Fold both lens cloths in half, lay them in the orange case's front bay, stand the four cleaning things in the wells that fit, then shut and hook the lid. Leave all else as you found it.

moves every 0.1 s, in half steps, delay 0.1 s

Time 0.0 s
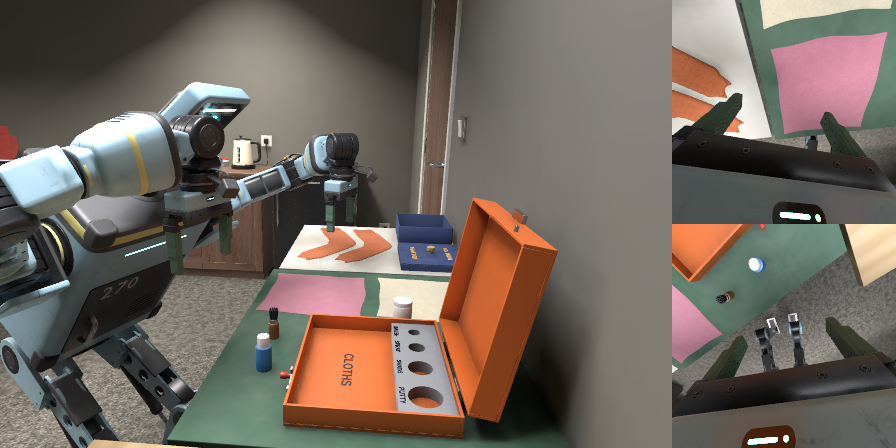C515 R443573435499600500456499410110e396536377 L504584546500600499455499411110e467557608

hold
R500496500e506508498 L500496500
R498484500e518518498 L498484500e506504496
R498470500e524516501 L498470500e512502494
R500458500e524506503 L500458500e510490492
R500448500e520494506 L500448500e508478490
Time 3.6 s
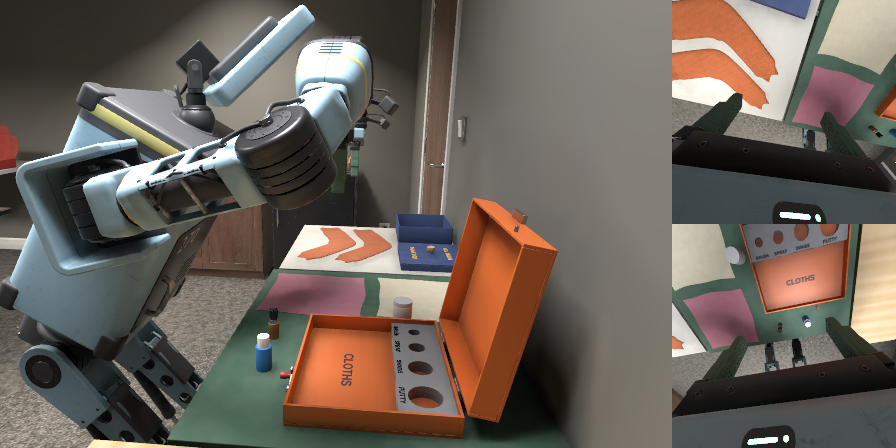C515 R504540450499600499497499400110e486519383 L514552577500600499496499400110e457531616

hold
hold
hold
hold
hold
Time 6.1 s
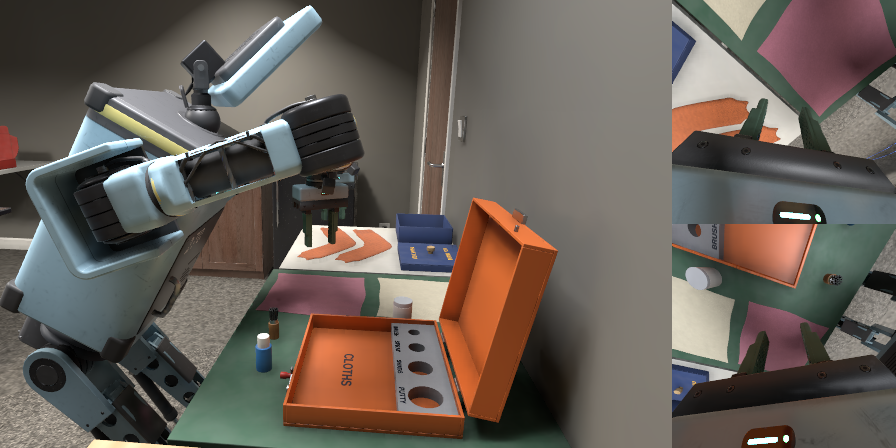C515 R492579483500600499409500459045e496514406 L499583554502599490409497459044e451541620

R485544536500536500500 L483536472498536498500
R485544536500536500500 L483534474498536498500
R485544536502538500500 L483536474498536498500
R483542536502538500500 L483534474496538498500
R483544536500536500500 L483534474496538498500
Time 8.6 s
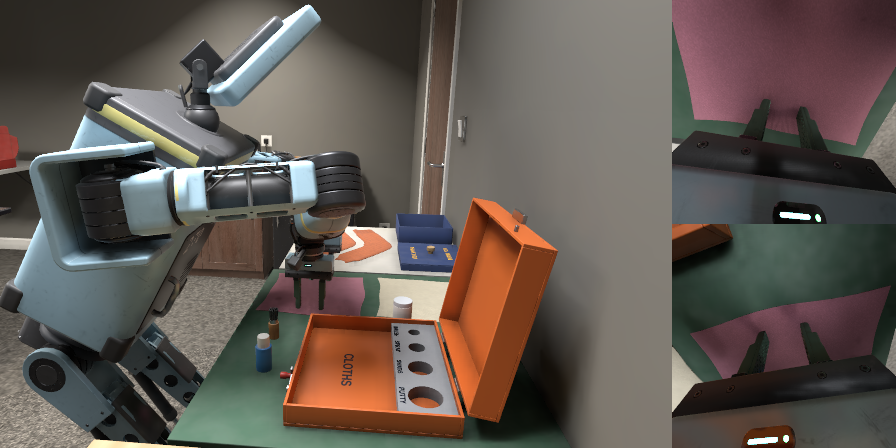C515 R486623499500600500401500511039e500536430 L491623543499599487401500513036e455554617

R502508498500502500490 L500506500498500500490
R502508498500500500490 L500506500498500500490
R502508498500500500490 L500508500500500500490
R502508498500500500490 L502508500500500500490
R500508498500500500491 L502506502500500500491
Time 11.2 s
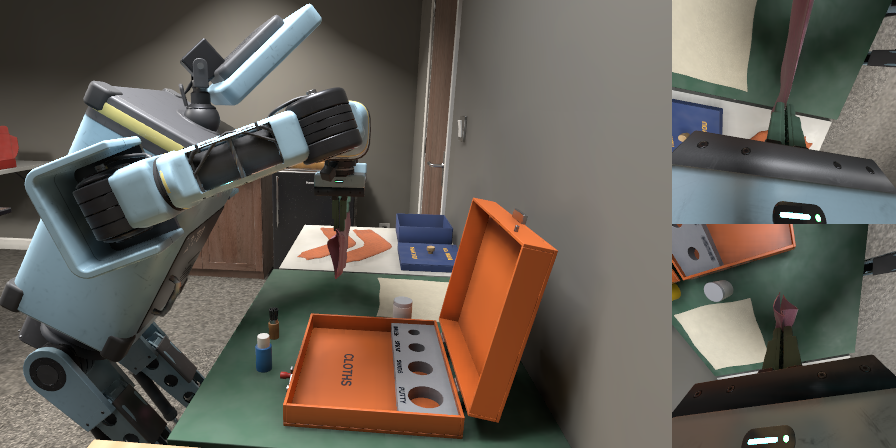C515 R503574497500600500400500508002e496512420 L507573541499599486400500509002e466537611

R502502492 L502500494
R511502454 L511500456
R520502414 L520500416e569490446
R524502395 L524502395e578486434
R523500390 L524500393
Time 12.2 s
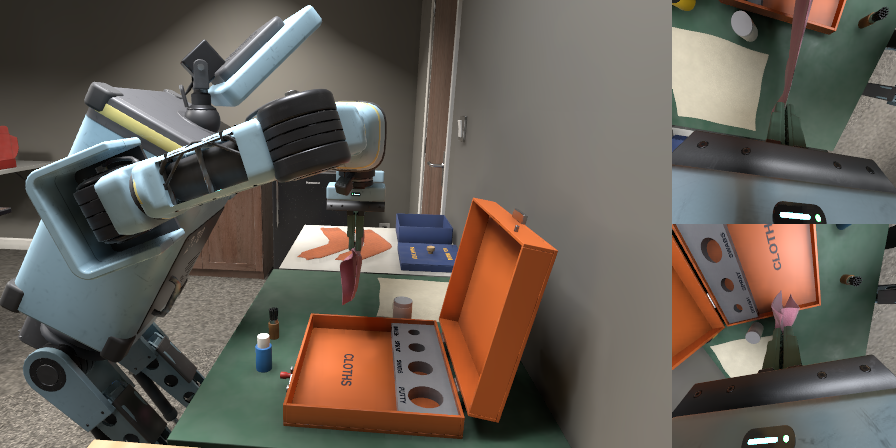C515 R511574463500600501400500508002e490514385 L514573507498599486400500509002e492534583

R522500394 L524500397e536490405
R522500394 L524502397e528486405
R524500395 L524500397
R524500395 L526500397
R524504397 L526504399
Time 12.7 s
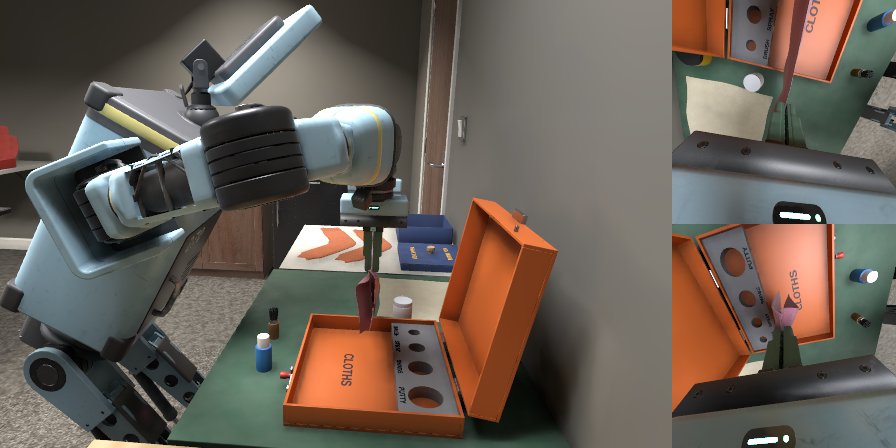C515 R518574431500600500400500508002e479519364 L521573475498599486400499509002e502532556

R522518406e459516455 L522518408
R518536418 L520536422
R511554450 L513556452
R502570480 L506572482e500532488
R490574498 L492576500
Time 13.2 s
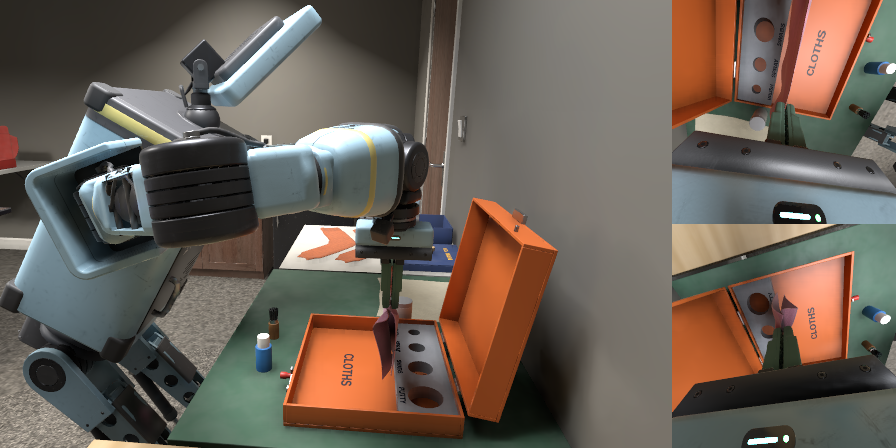C515 R523579409500600501400500508002e470525352 L526578454498599486400500509002e503535533

R478572503498500500500 L480574506
R462568503 L464568507
R450560505 L452560507
R444556507 L446558509
R444556507 L446558509e502522514
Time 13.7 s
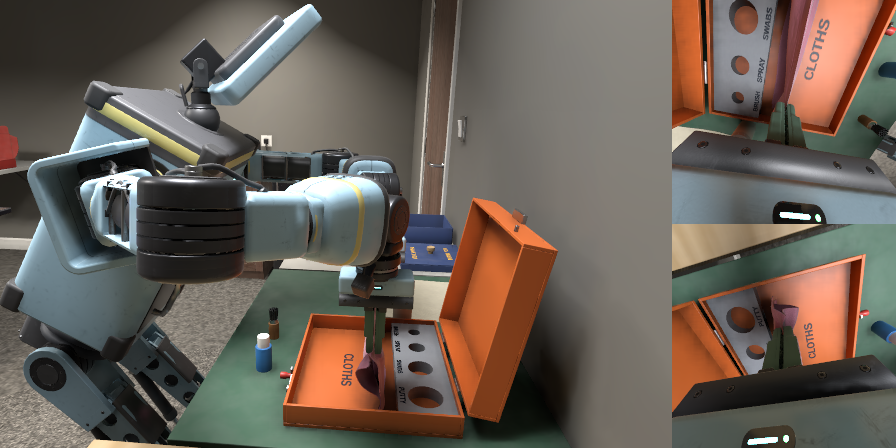C515 R516600409500600500400500508002e468533349 L519599453499599486400500509002e503545536

R446554507e486518486 L448554509e500522512
R446548507e486514486 L448550509e498526510
R448542507e484514490 L448544507e498522508
R446542507e486520490 L448544509
R446540507e488518492 L448540507
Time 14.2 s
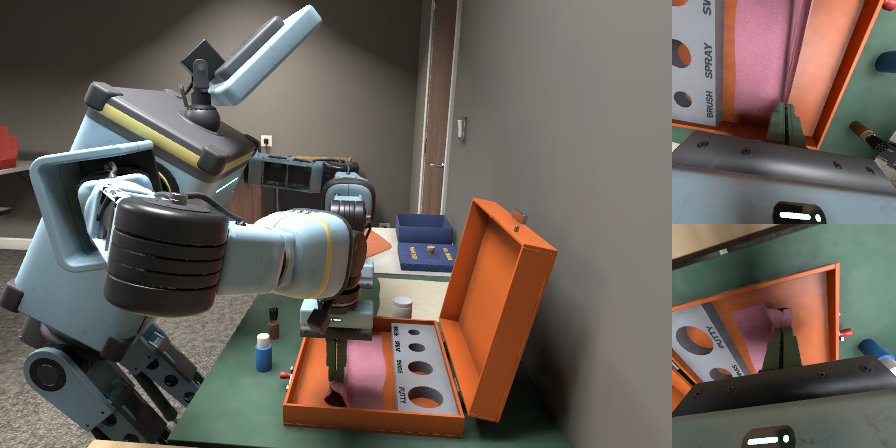C515 R501613410500600500400500508002e463538345 L504613454499599486400500508002e503551538

R450536505e488514492 L452538507
R470522503 L470524505500500500500
R490508502 L488510504
hold
hold
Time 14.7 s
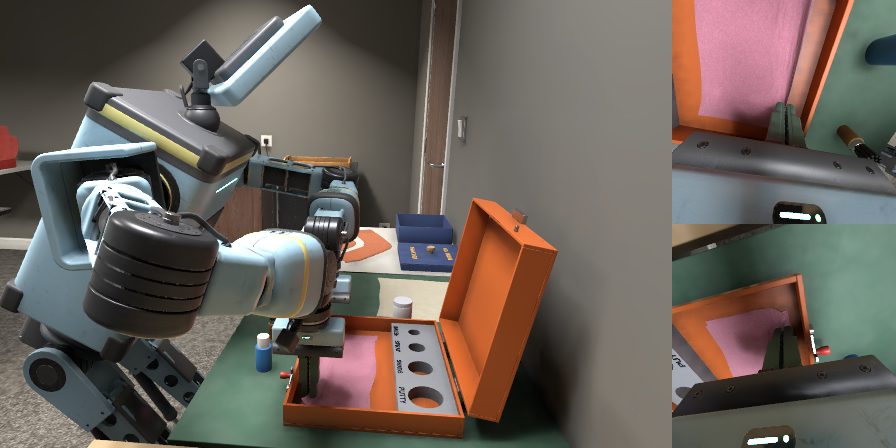C515 R491621411500600500400500508002e461541344 L495620455499599486400500508002e503555539

L502500502
R500500502500500500518 L502500502502500500518
hold
hold
hold
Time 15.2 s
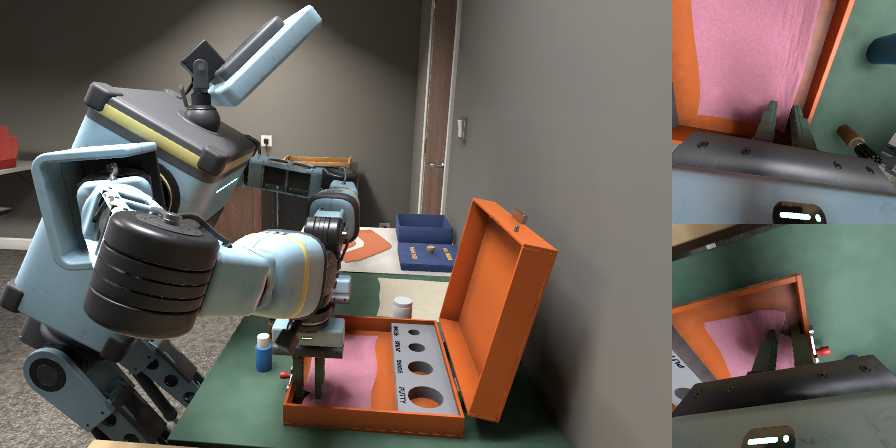C515 R491621411500600500400500508020e461541344 L495620455499599487400500508020e503555539

hold
R500500500
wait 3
R502456508 L504456506
R508418520502500500525 L514418516500500500525
R519428552504502498500 L533428543
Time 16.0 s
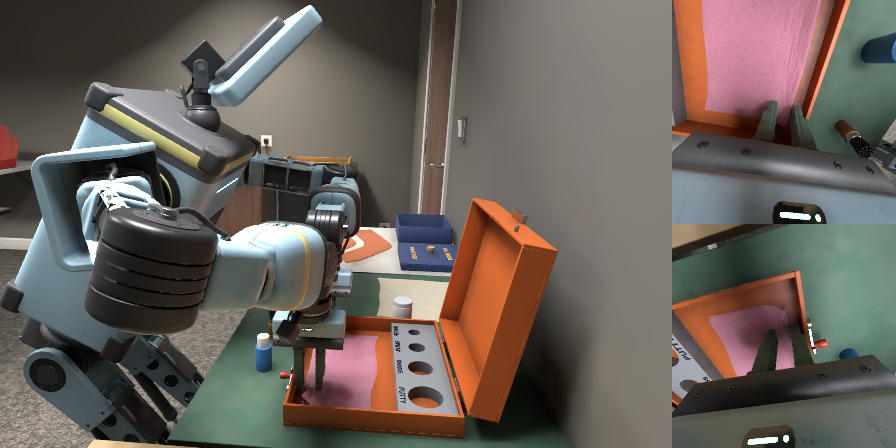C515 R492614412500600500400500508021e461540344 L496613456499599486400500508020e503554539

R530462585506502500500e573474552 L554466569
R538480601508500500500e584478568 L568484584
R540486605508500500500 L568490586
R540486601508502498500 L566490584500502500500e486486574
R544488599510502498500 L566492584
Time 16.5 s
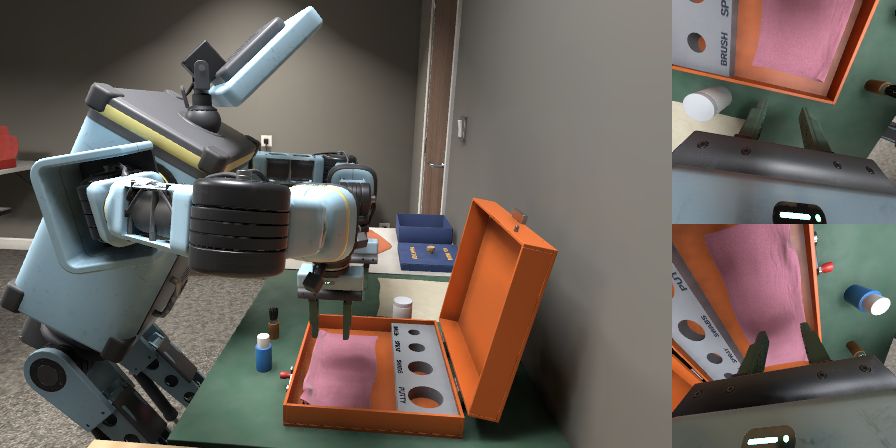C515 R500606433500600505400500509045e477534357 L509605473499599486400500509045e502548557

R554488597510500498500 L568492586
R560490591510500500500 L568492586
R568490586508500498500 L568490584500502500500
R574490580508502498500e536500571 L566490584
R578490574510502498500e530502569 L566492584
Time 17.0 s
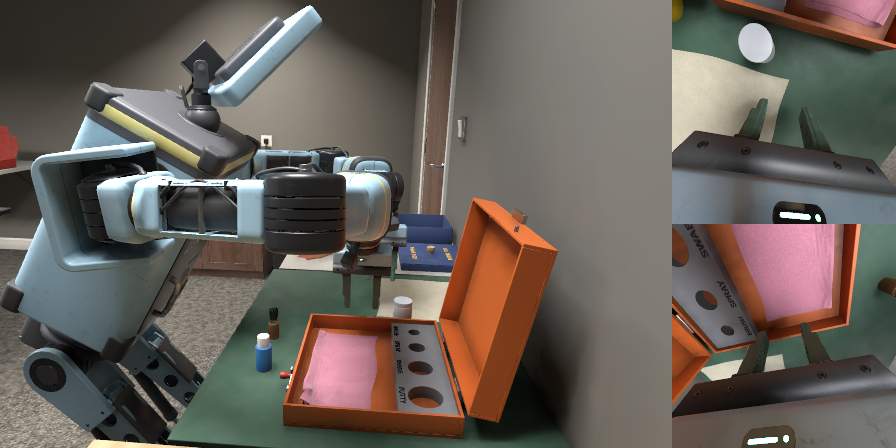C515 R516602461501599514400500510045e492535378 L530603498498599486401500510045e497546574

R584490568508500498500 L568492584
R586492566508500498500 L566490584
R586492566508502498500 L566492584e492492518
R586492566508502498500 L568490584502502500500e496490508
R586492566508500498500 L566490582e500494500
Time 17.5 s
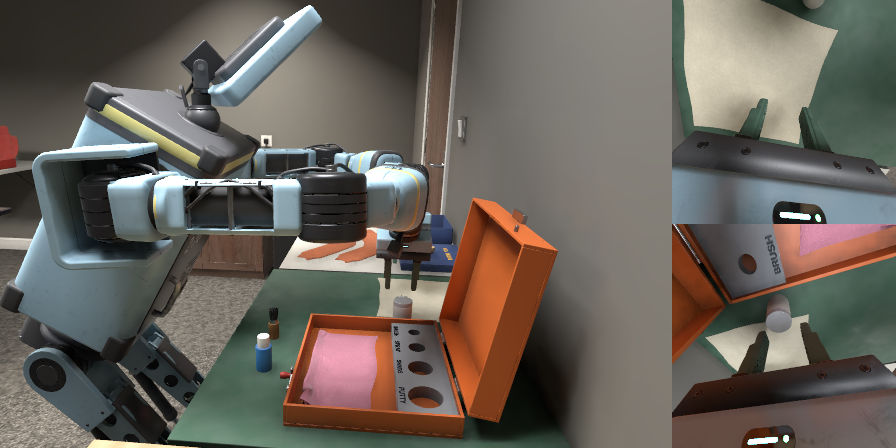C515 R539600480502598521401499511045e500537398 L548600521499599486401500510045e493545582

R581492562508500496500 L560492575e500496498
R573494556506500496500 L556494569e506496490
R555492539506502498500 L541492551
R526498517 L519496524
R506500500500500498500
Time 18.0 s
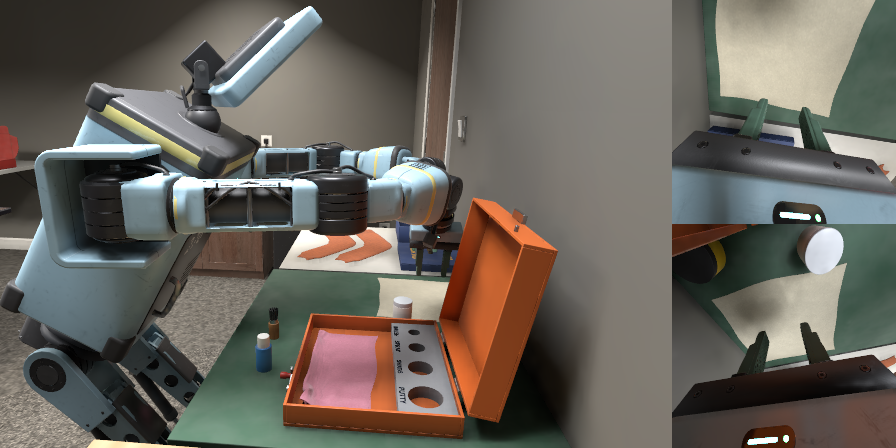C515 R557598494503596527401499512045e502542423 L562598539498599486401500511045e494543580

hold
L500500500500500500500
R502500500
hold
hold
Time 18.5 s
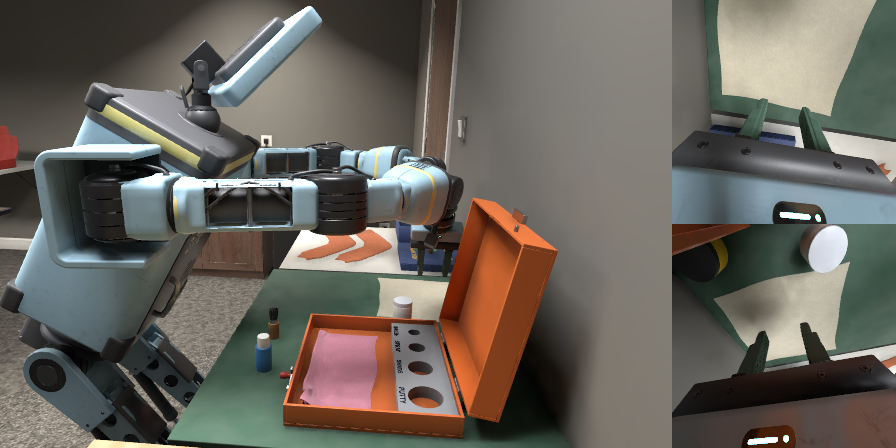C515 R558598494503596527401500511045e502542423 L563598539498599486401500511045e494543580

R500536500 L500536496
R502572500 L502570494500502500500
R504588500 L504586494
R504580500 L506580494
R500564500 L502564496
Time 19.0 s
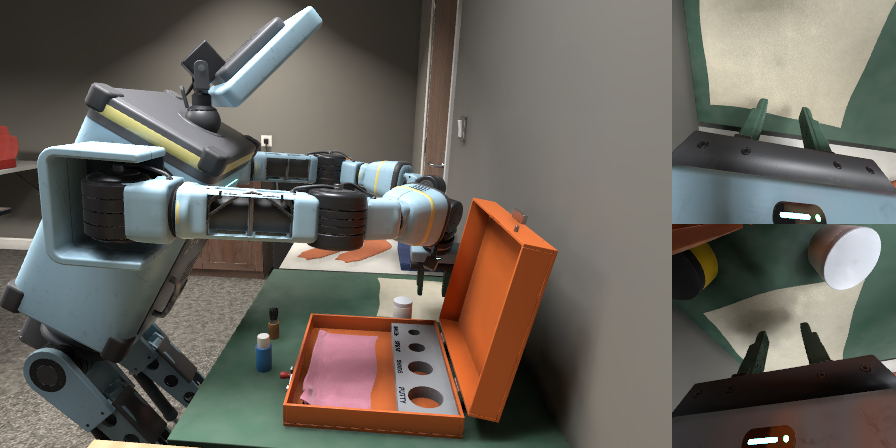C515 R558612494503596527401500511045e501548425 L563612538498599486401500512045e495550579

R502546500 L500544498e500516492
R502534498 L500532500e500508494
R500526500 L500526500
R498516500 L500516500
hold
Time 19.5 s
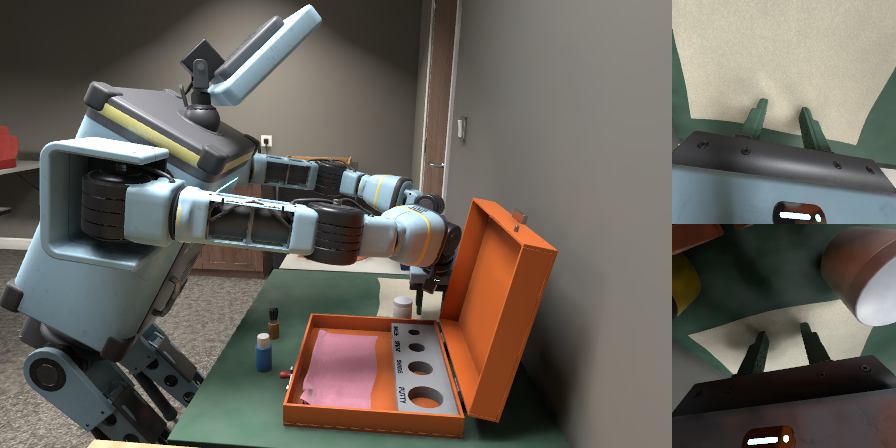C515 R558623494503596527401500511045e500555428 L564623537498599486401500512045e495555576

hold
R500508500500500500490 L500506500500500500490
R500506502
hold
hold
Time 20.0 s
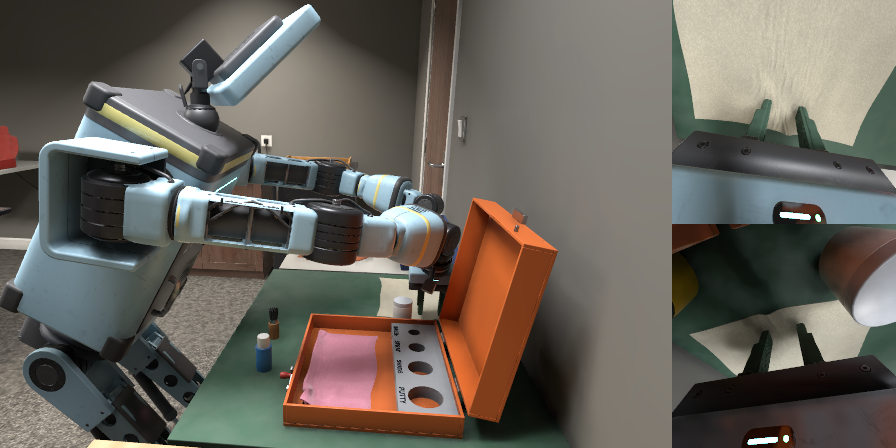C515 R558623494503596528401500511035e500555428 L563623537499599486401501512035e495555576

R502506500500500500490 L500506502500500502490
R502506500500500500490 L500506502500502502490
R502506500500500500490 L502506500500502500490
R502506500498500500490 L500506500500500500490
R500506500498500500492 L500506502500498500490
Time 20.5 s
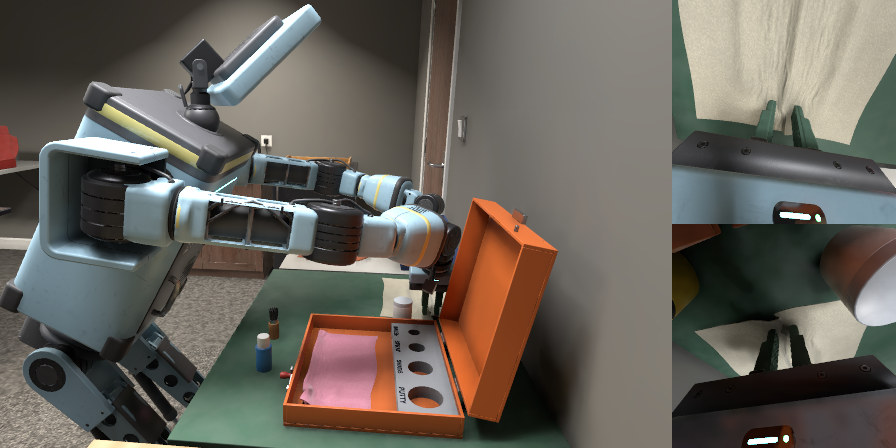C515 R558623494503596528401500511016e500555428 L564623537499599486401500513023e495555576

L502506502500500500492
R502506498500500500495 L502506502500500500493
hold
hold
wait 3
R498478498 L498478502
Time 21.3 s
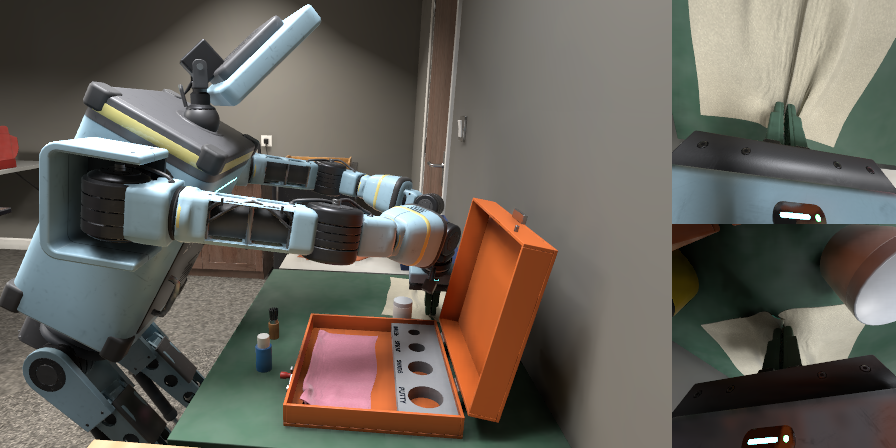C515 R558623494504596528401501511002e500555428 L563623537499599486401501513004e495555576

R492446500 L492448502
R480416502 L478416501500498500495
R462404503500498500500 L460404503e481452546
R454398505 L452400505500498500500e473448551
R454400505500498502500 L450402505500496500500e477452543
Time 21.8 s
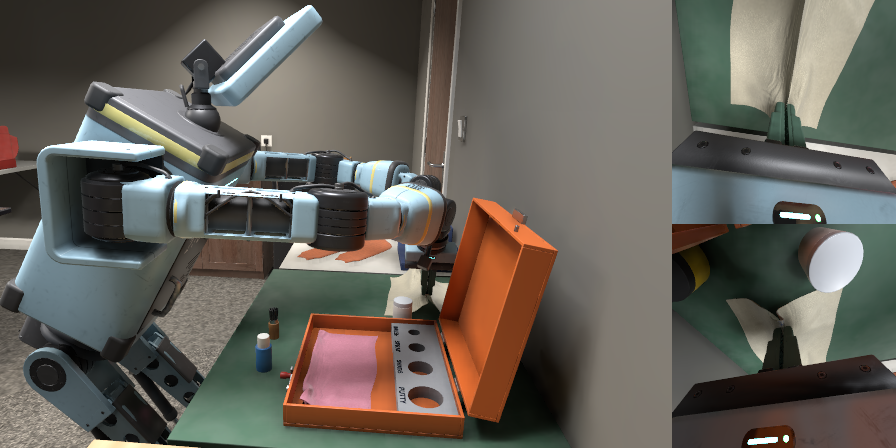C515 R554607494504596527401501511002e502546421 L559607537499599486401501512002e493548583

R454404503500496502500 L450402505500496502500e475456537
R454404503 L450402505e473458533
R454400503 L450398503500498502500e473458529
R458410503500498502500 L452410503500496502500e477462523
R474444501 L472444501
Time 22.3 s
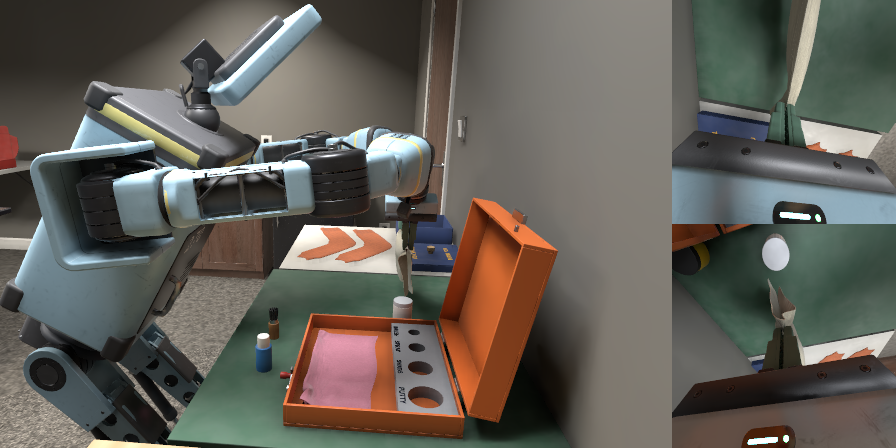C515 R542583495503596527400501509002e501530413 L546583539499599486400501509002e485536594

R492482502 L492482502
hold
R502502500 L502500500
hold
R498500492 L498500492
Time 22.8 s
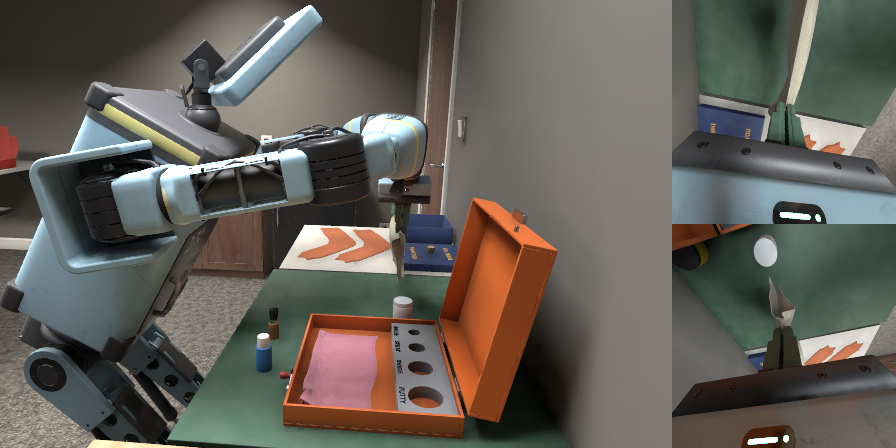C515 R538573496502596527400500508002e500526412 L541573539499599486400500508002e484533595

R493500454 L493500454
R486500412e488496410 L488500412
R483500388e479494389 L483500388
R481500386 L481498386
R481498392 L483498390
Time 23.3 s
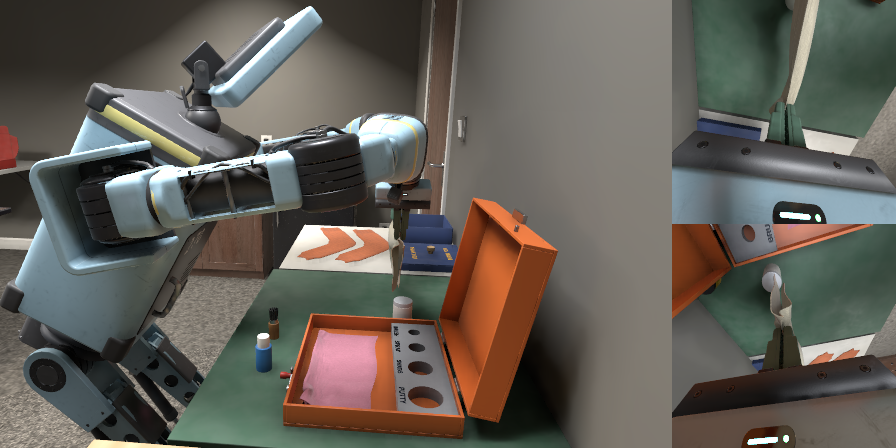C515 R535573480503596527400500508002e498526396 L539573523499599487400500508002e489532588

R482502394 L483502392e534490433
R483500392 L483500392e532490427
R481500388500500500500 L483500390e528492425
R481500390 L483500390e526492417
R483500392 L483500392500500498500e520492416
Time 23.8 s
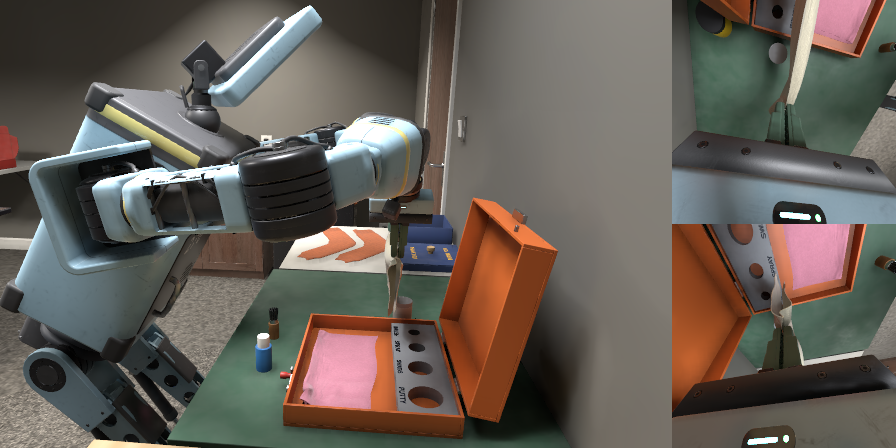C515 R530573450503596528400500508002e487528370 L534573493498599486400499508002e498530568

R483502392 L483502392e516494412
R483502392 L483500392e512494406
R481506392 L483506392e506498404
R482514398 L482514398e502502408
R488538424 L488538426
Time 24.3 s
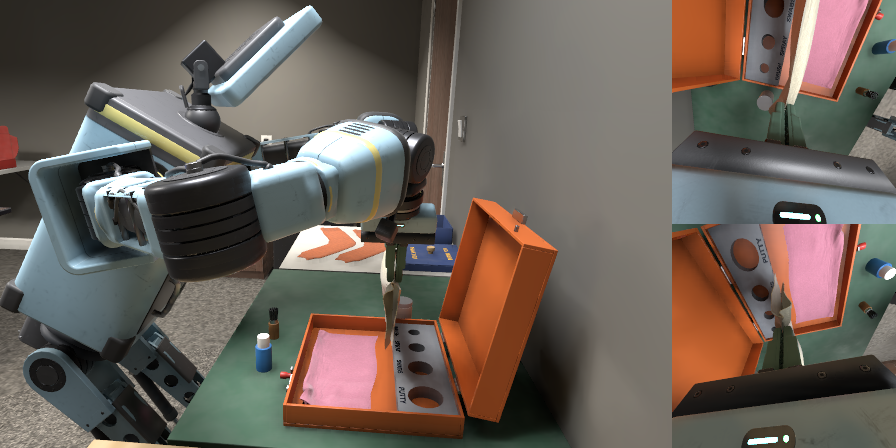C515 R525573420503596528400500508002e469532350 L529574463499599487400500508002e502528542

R491562456 L493562456
R492576484498500500500e480520486 L492576484498500500500
R486576498 L484576498
R468570503 L468570505
R452564503 L452564505
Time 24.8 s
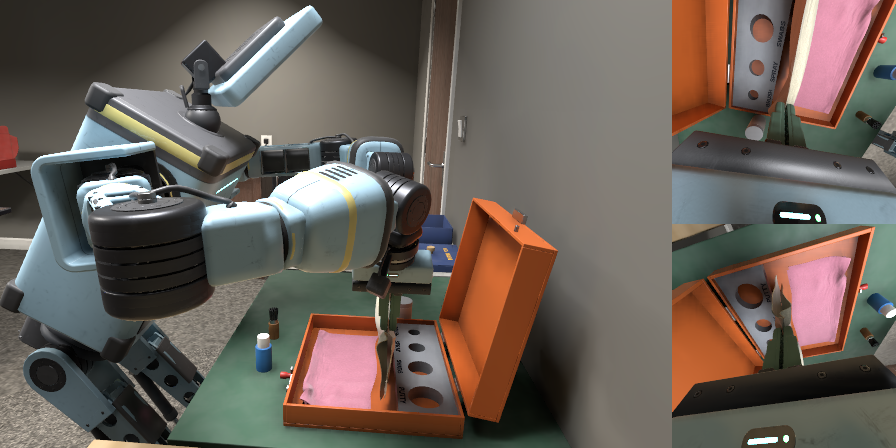C515 R522587409502596527400500508002e461538344 L526587452499599486400500508002e503536533

R444558505 L444558505e502522518
R442556505 L444558505e502520512
R444556505 L444556505
R446552505 L444552505
R446546505 L446544505
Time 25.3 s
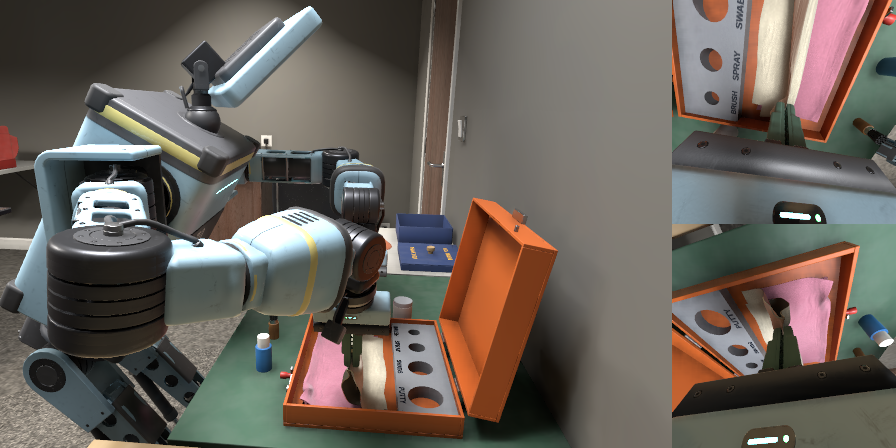C515 R509604410503596527400500508002e452544340 L512605453499599486400500508002e504544537

R446542505 L446542505
R446540505 L448540505
R450538503e478502493 L450538503
R470524501e486500496 L468524501
R490508502
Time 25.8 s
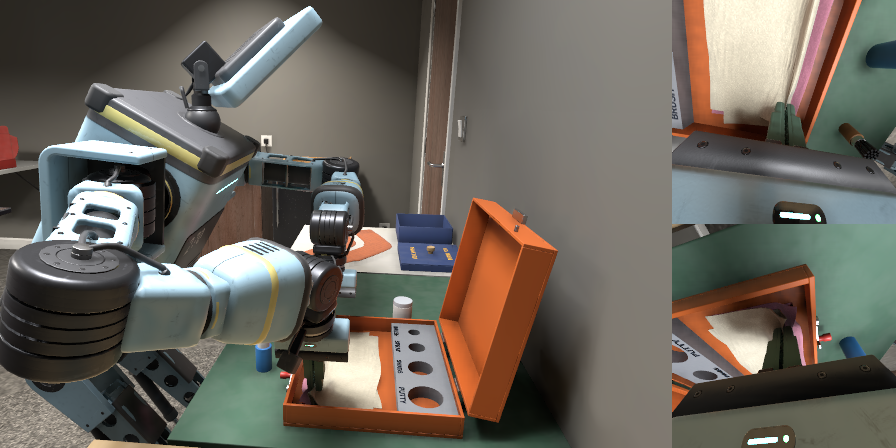C515 R493618411502596527400500509002e445547337 L496618455499599486400500508002e503550538

hold
hold
hold
R500500500500500500518 L500500500500500500518
hold
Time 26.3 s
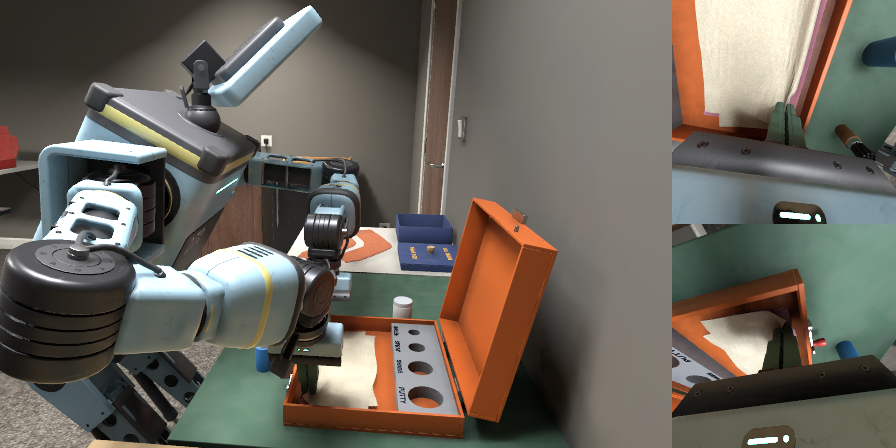C515 R491619411502596528400500508002e444547337 L495618455499599486400500508002e503550538

hold
hold
hold
R506456498 L494456502
R514414494498498500500 L484416506500496500528e502446504
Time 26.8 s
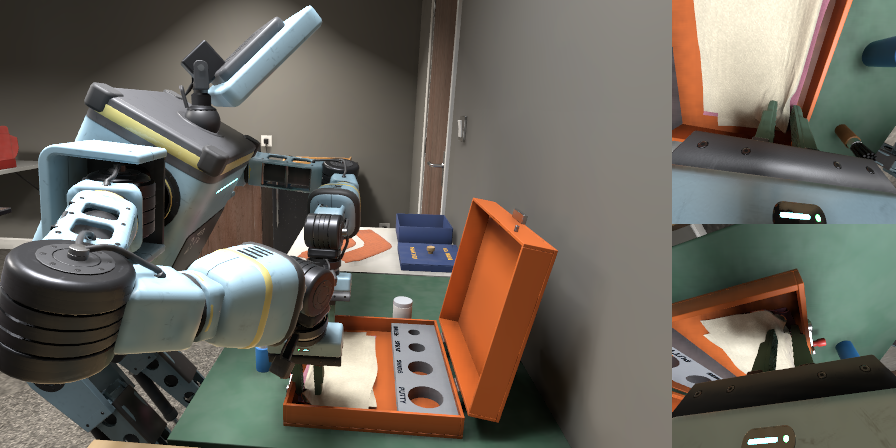C515 R491618411502596528400500508020e444547337 L495618455498599486400500508020e503550538

R536414485488488500500 L460422511506484500500
R561438475478480499500 L438454519510472500500
R579450470474476499500 L427474522512466502500
R579456470474476499500 L427478522512464502500
R550472481484486500500 L419484522512466502500e497478470
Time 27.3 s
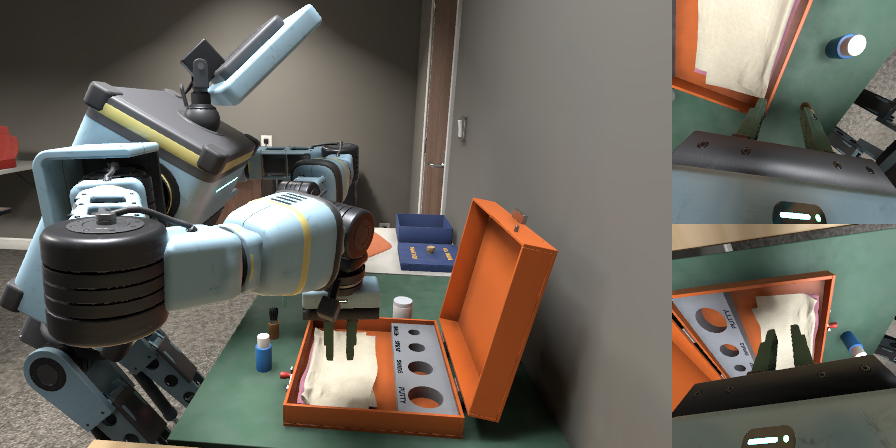C515 R506598405500599512400501493020e453541340 L481602459500600493401499487048e503539537

Re514490506 L421488522512470502500e497478472
R500500498498500498500 L450494515508482500500
L484498504502494500500
L500502500
hold
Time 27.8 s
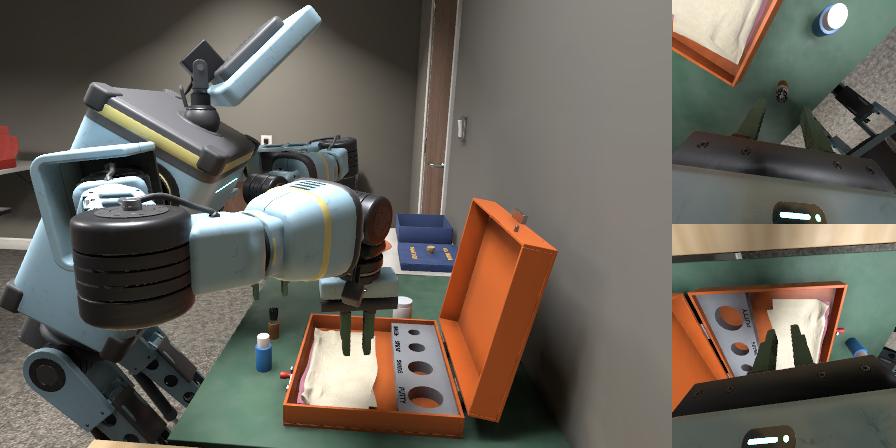C515 R510596404500600507401501489020e458539342 L468600463501600500405501469048e503535531

L500504498
L502530498
L506556498
L506558498
L502550500
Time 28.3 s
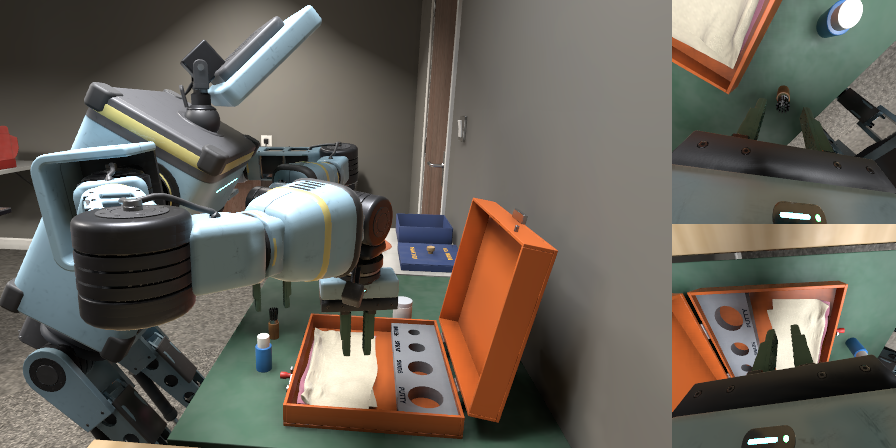C515 R510596404500600507401501489020e458539342 L469608463500600500405500470048e503539531

L498540500
L500532500
L500518500
L500506500500500500485
hold
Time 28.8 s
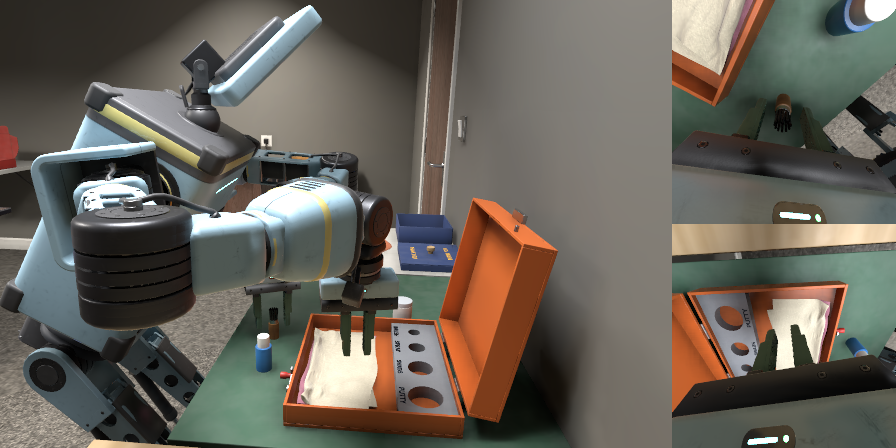C515 R510596404500600507401501489020e458539342 L469616463500600500405500470048e503545530

L500500500500500500475
hold
hold
hold
L514462498500496500496
L530428499500490500500e504454520
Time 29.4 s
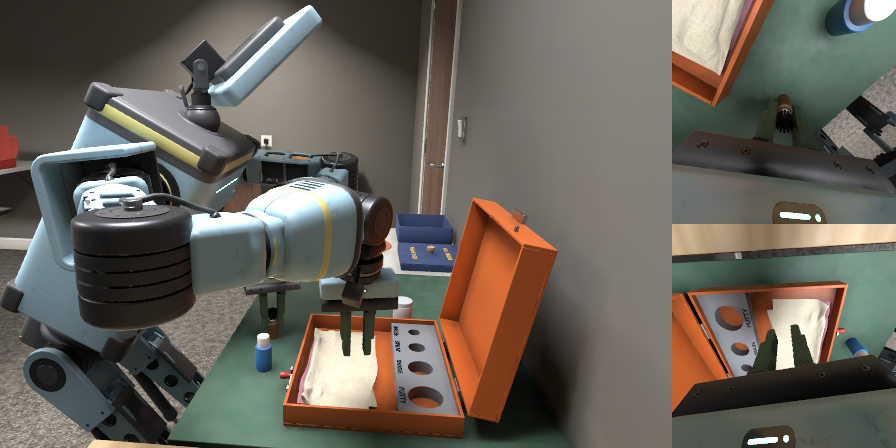C515 R510596404500600507401501489020e458539342 L469616463500600500405500470021e503546530

L558432497500478500500e503456528
L582454496500468500500e501474526
L596466496500464500500e501484526
L598470496500464500500e500484516
L600476494500464500500
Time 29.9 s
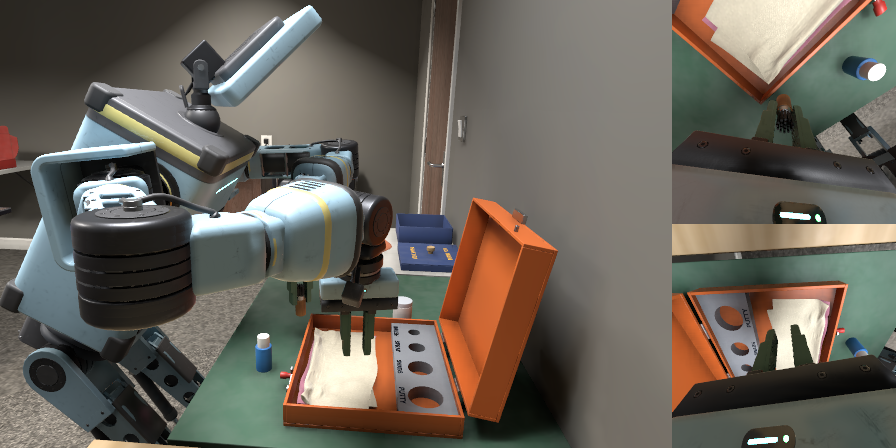C515 R510596404500600507401501489020e458539342 L486602462500600500414500449021e503537536

L602482494500462500500
L600492494500462500500
L600498494500464498500
L600506492500464498500e499504478
L600510492500464498500e497506472
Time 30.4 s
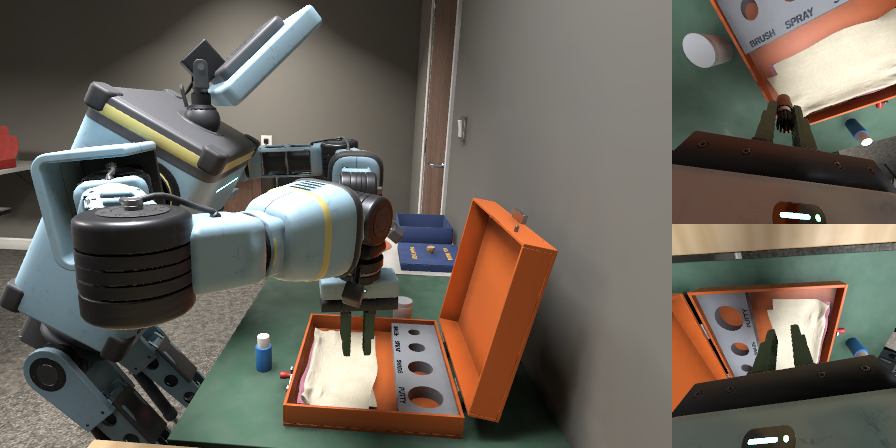C515 R510596404500600507401501489020e458538342 L513598460499600500437500423021e503537536

L600512492500464498500e497514460
L596516492500466498500e493516456
L572530496500474498500
L544538497500484498500
L518530498
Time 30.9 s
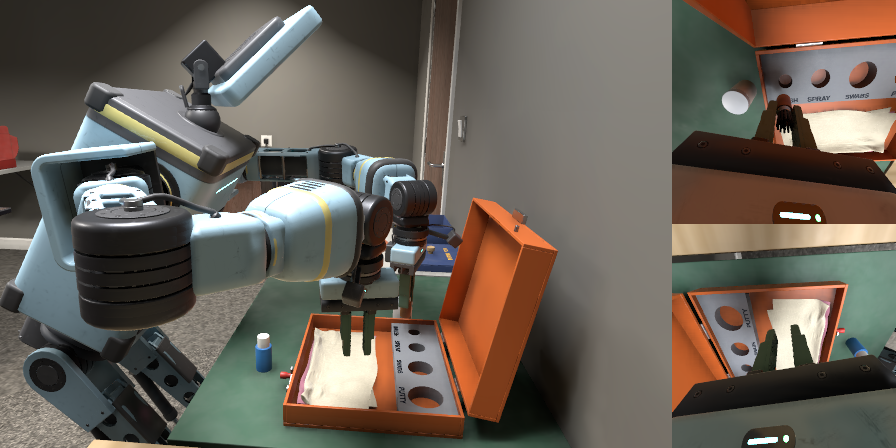C515 R510596404500600507401501489020e458539342 L539602458499600500464500407021e502541526

hold
L500502498
hold
hold
L504508494500500506500
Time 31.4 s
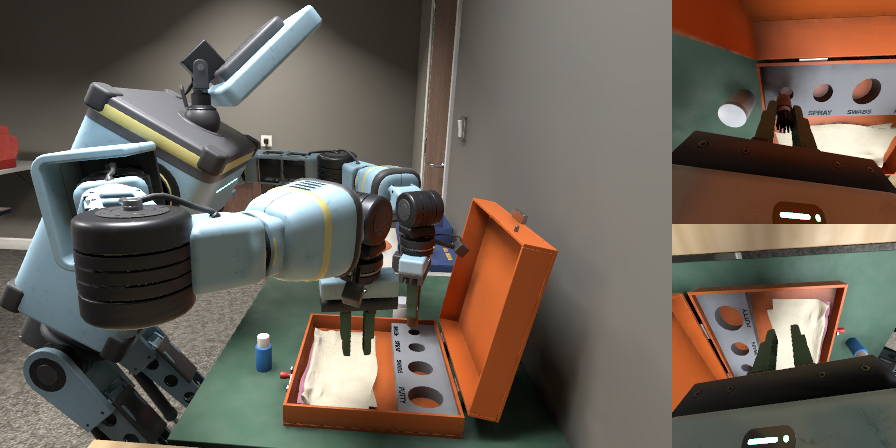C515 R510596404500600507401501489020e458539342 L541606458500600500466500406021e502543523

L508518490502500510500
L506528492
L502530498
L500532502
L502530500
